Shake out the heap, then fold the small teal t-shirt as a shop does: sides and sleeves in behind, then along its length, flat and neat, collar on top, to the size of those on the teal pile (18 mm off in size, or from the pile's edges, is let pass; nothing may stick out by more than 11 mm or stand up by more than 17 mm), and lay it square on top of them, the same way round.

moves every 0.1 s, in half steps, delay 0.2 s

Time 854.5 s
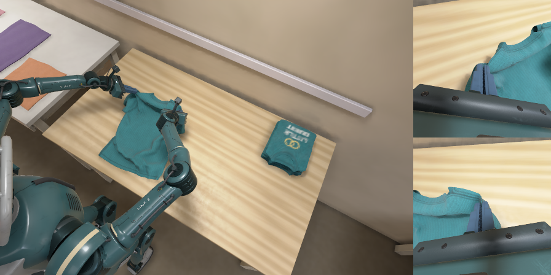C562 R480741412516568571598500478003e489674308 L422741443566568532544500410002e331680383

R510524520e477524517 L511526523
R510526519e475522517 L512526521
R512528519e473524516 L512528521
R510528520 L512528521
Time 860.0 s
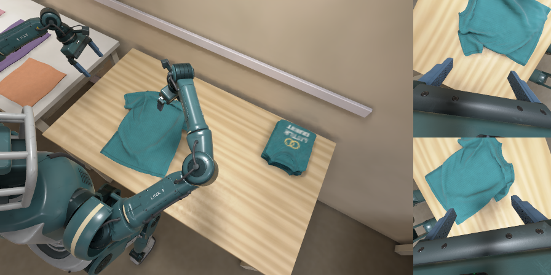C562 R475687391473593524567500574110e506647305 L391687434536593492479500402110e312652393

hold
hold
hold
R500502500500502500460
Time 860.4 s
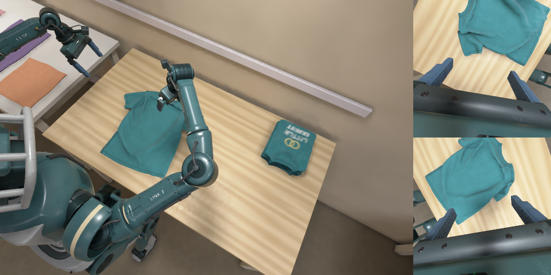C562 R475687390473593525567500574110e506647304 L391687432537593493479500402110e312652393

R503510503496516501460
R505522504493530502460
R507526505493536502460
R507526505491536501461
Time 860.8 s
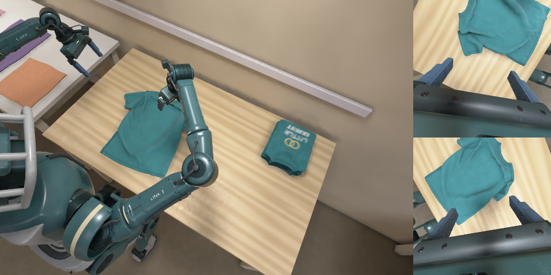C562 R475688390474593525573502569093e506647304 L391687432537593493479500402110e312652393

R507524505491536501500
R506526506493538502500
R507526505493538502500
R507526505493536502500
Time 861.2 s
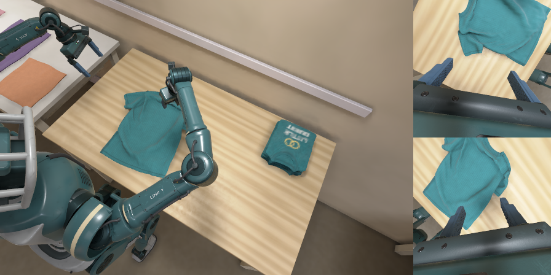C562 R477694391480595525588506546061e506647305 L391687432537593493479500402110e312652393

R507526505493536502500
R507526505493538502500
R507526505493538502500
R507526505493536502500e490490509
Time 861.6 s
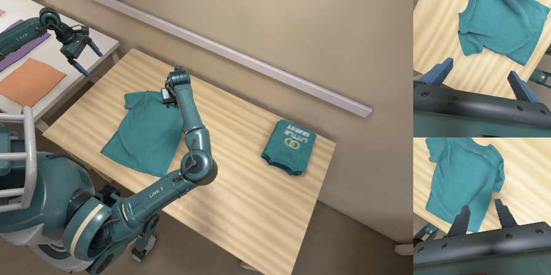C562 R478700392485596525597510520050e505647306 L391687432537593493479500402110e312652393

R507526505493536502500e490492509
R504522506495538502500
R507526505495538502500
R507526505495536502500
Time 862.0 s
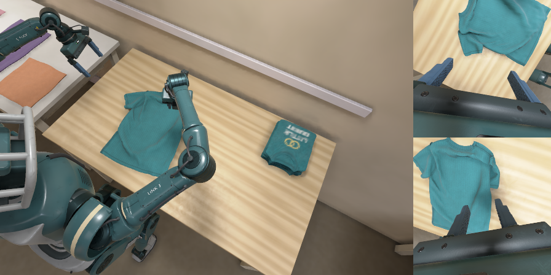C562 R479705393490597523599512492050e503646308 L391687432537593493479500402110e312652393

R505526504493536502500
R505526504493538502500
R506524502495538502500
R508526503495536502500
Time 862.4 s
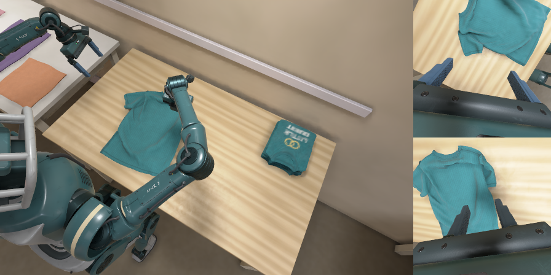C562 R480711394494598520593513464050e502647311 L391687432537593493479500402110e312652393

R507526505495536502500
R505526504495538502500
R505524504495538502500
R505524504495538502500
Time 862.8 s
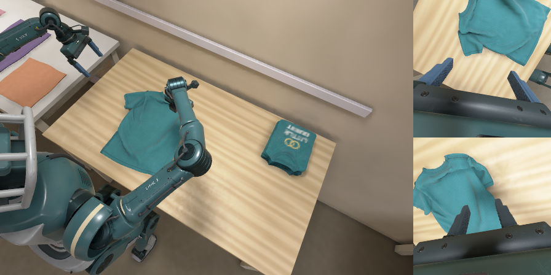C562 R482716395498598517579513440050e500648314 L391687432537593493479500402110e312652393

R505526504495538502500
R505526504497536503500
R505526504497536503500
R506526502495538502500
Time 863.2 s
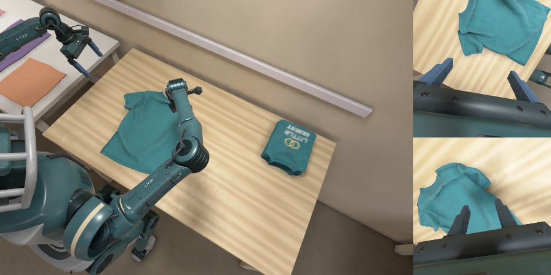C562 R483722395500599514559511420050e499650317 L391687432537593493479500402110e312652393

R505526504495538502500
R505526504495538502500
R505526504496538501500
R503524503496538501500e485504518
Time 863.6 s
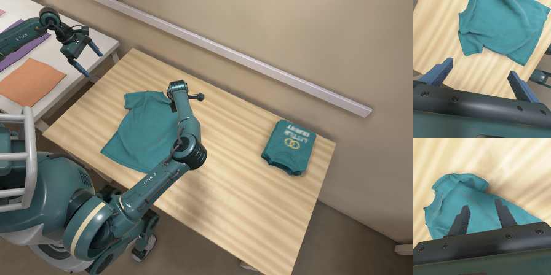C562 R484727396501599510534509406050e497652320 L391687432537593493479500402110e312652393

R503524503497536503500
R505524504497536503500
R506526502497538503500
R505526504495538502500
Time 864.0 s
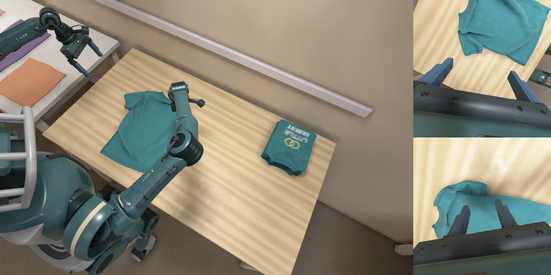C562 R485733397502600506506506400050e494654323 L391687432537593493479500402110e312652393

R503526503495538502500
R503526503495536502500
R505526504497538501500
R503526503497536501500
